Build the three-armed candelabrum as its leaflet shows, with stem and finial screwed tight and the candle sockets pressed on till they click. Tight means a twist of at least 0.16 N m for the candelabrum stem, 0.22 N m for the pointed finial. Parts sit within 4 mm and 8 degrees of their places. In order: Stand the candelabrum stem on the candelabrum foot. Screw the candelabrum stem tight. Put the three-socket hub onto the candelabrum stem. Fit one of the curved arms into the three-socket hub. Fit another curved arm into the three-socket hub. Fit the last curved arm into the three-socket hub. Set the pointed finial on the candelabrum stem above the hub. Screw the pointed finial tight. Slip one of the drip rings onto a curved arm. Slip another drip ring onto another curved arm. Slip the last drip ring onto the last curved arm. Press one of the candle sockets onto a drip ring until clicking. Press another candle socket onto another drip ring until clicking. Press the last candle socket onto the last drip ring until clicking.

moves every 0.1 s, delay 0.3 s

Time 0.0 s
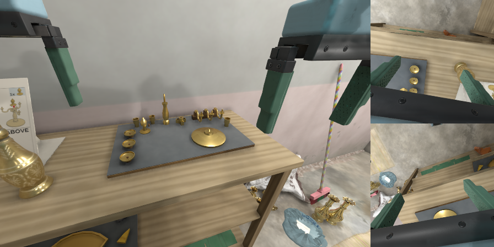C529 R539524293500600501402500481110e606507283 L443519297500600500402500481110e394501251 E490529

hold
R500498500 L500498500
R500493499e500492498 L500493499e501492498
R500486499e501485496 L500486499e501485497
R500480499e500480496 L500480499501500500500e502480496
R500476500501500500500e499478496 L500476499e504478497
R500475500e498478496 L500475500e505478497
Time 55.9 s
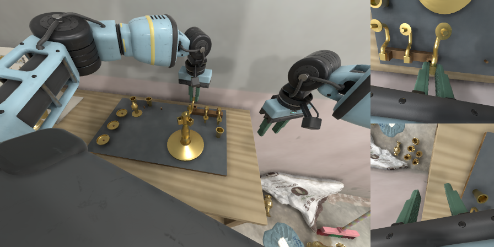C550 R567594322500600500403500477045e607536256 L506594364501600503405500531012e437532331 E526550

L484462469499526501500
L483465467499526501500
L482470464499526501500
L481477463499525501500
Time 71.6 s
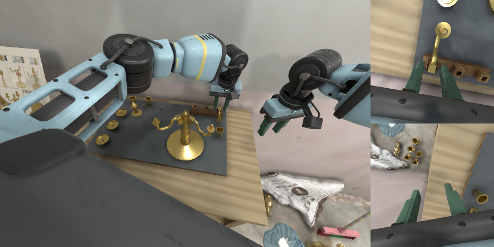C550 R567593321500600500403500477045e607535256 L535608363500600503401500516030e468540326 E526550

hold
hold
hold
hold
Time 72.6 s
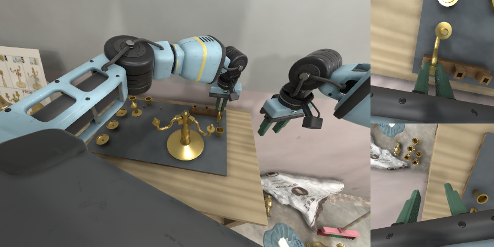C550 R567593321500600500403500477045e607536256 L535609363500600503401500516012e468540326 E526550

L498460497500462500500
L497456495499454500500e496472496
L495455493499450500500e496471496
L492454491499448500500e491470496
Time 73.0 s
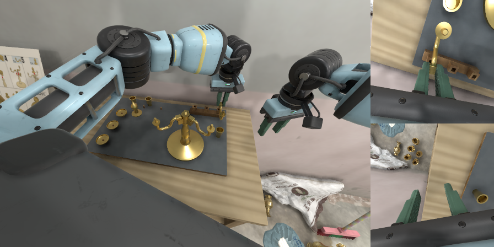C550 R567593321500600500403500477045e607535256 L535599363500600503400500497012e467535326 E526550

Re500500500 L490457488499448500500e488471496
L487458486500448500500e484471496
L485460482500447500500e480470495
L481464478499448500500e475470494
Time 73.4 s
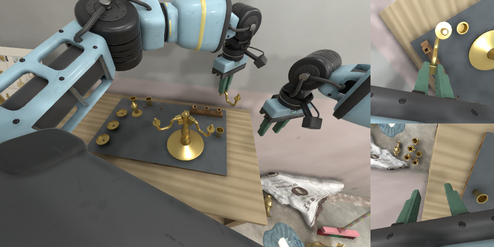C550 R567594322500600500403500477045e607536256 L533580360499600501428500431012e465523324 E526550

L479470475499449499500e472470493
L476478473500451500500e469469490
L474485470500450500500e467470488
L473496469500450500500e467476489
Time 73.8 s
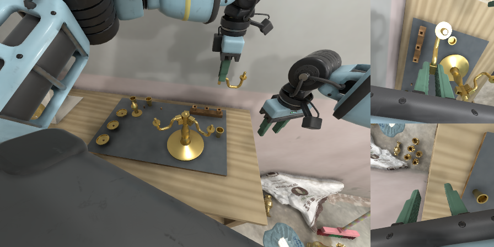C550 R567594321500600500403500477045e607536256 L525561351499600500507500400012e453506321 E526550

L473507470499450500500e469482490
L477517474500452500500e473496498
L483526479500456500500e478514509
L490525488500469499500e486518511
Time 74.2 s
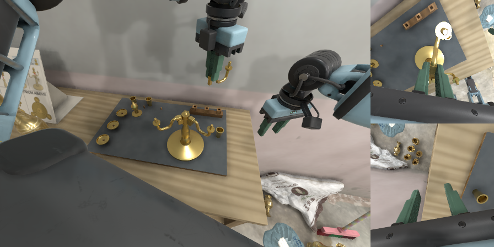C550 R567594322500600500403500477045e607536256 L514557338499600500573501432012e439495317 E526550

L496517495500482500500
L499508498500492500500
L500503499
hold
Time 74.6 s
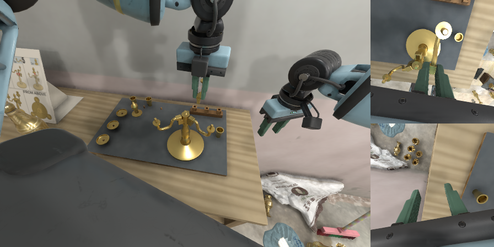C550 R567594321500600500403500477045e607536256 L508566330500600500598500478012e432500319 E526550

hold
L496501501
L491503501
L486505502e485509504
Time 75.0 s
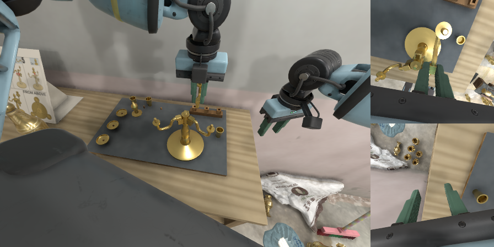C550 R567593321500600500403500477045e607536256 L507568330500600500599500485012e432500320 E526550

L483506503e482514506
L485508502500499500500e485511504
L490508501
L496509500
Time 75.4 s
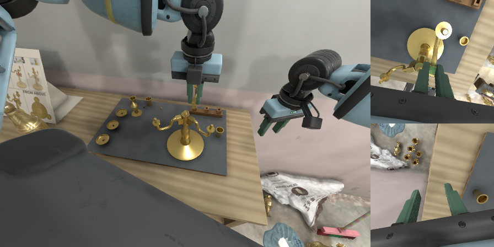C550 R567594322500600500403500477045e607536256 L504570330500600500599500485012e428502320 E526550

L499508500
L500509500
L500509500
L500510500
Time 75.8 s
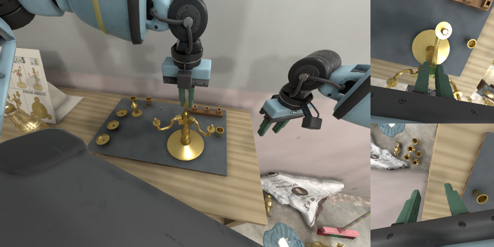C550 R567594322500600500403500477045e607536256 L499574331500600500599500486012e424506322 E526550

L500510500
L500508500
L500505500
hold
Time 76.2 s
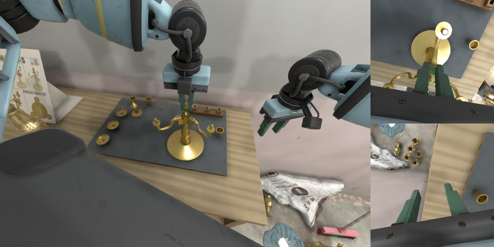C550 R567594321500600500403500477045e607536256 L499577331500600500599500485012e424507322 E526550

hold
hold
L500500500
hold
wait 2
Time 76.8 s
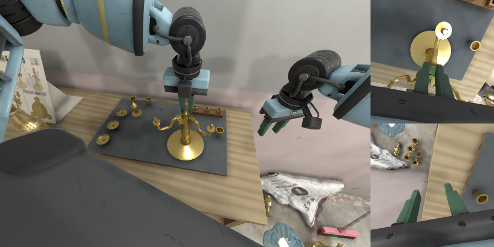C550 R567594322500600500403500477045e607536256 L499579331500600500599500486012e424508323 E526550

L500500500500500500512
hold
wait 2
L500498500
L499494500
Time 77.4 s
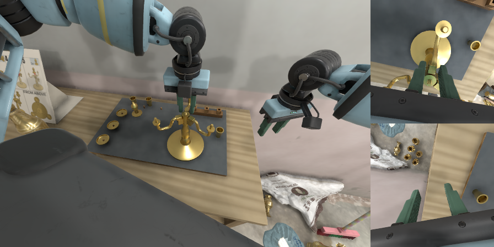C550 R567594322500600500403500477045e607536256 L499579331500600500599500486024e424508323 E526550

L495488503
L486481509
L476480516
L465488523
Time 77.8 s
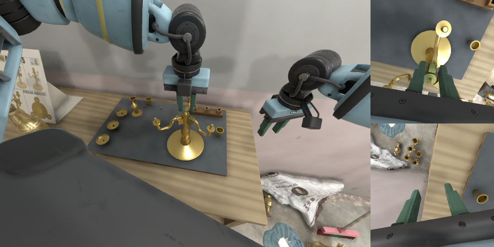C550 R567594322500600500403500477045e607536256 L498577331500600500599500485024e423508322 E526550

L458498527500500500522
L455506528
L456511528e468523496
L456515528e470524495
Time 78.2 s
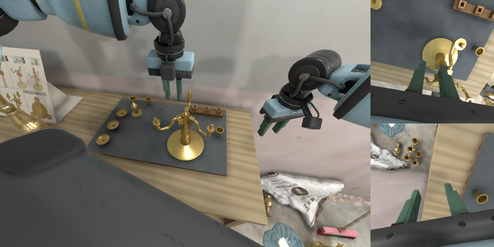C550 R567594322500600500403500477045e607536256 L484571340500600500599500486025e410510320 E526550

L457518528e473520493
L458520527e476517492
L459521526e479516492
L460524526e482517493
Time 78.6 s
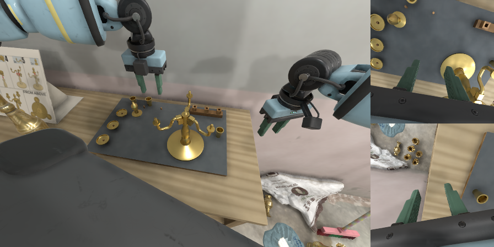C550 R567594321500600500403500477045e607536256 L467576351500600500599500486046e399517318 E526550

L462528524e486517495
L469529520e490513496
L477528515
L487521508
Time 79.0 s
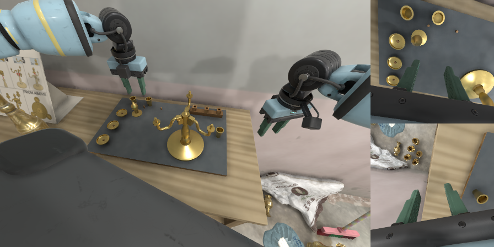C550 R567594322500600500403500477045e607536256 L449587362500600500599500486046e390525315 E526550

L494512504
L498505501
hold
hold
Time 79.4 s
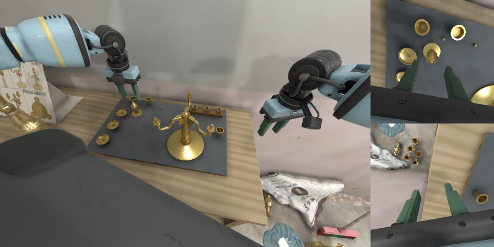C550 R567594321500600500403500477045e607536256 L441597367500600500599500485046e387530314 E526550

L501504500
L501510499
L501519499
L500525499
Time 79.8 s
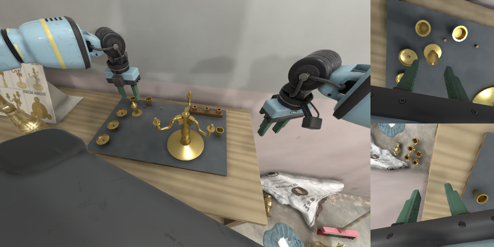C550 R567594322500600500403500477045e607536256 L440598368500600500599500486046e387531314 E526550

L500526500
L500523500
L501515500
L500508500e499507500
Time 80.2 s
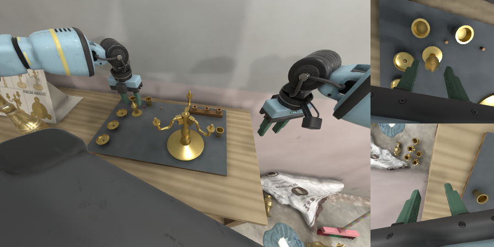C550 R567594322500600500403500477045e607536256 L441607367500600500599500485046e387533315 E526550

L500503500
hold
hold
L500500500500500500469
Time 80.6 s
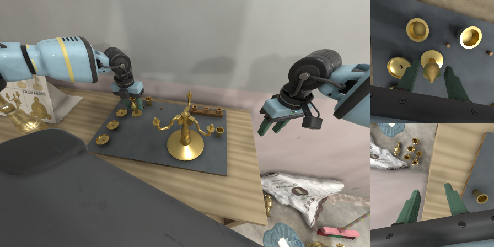C550 R567593321500600500403500477045e607535256 L440612367500600500599500486046e388535315 E526550

hold
hold
hold
hold
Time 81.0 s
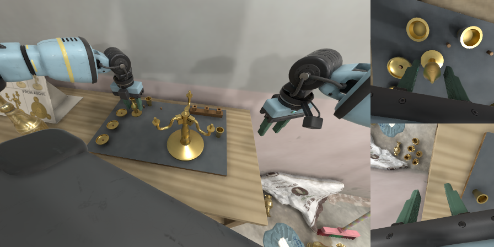C550 R567593321500600500403500477045e607535256 L441612367500600500599500485038e388536315 E526550

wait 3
L500497500
L501493500
L503484499
L506475496
L513466491
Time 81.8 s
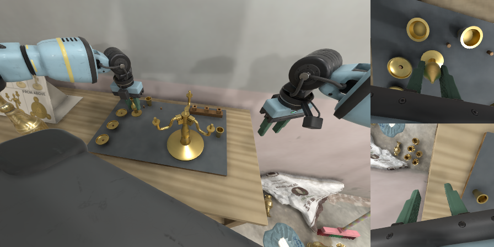C550 R567593321500600500403500477045e607535256 L440611367500600500599500486027e388535315 E526550

L521461485500499500500
L528459481500494500500
L531460478499487500500e511481504
L533462476499480500500e513478504
